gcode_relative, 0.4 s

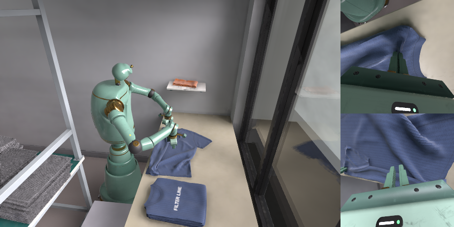R 472 -263 935, 8 26 -96, 2 -96 -26, 11. L 451 154 827, 0 0 -100, 68 73 0, 2. Base. Camera 355 -1504 1877, 6 88 -47, 100 -7 1

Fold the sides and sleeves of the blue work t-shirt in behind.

T2 G91 G1 X1.8 Y-0.7 Z-0.6
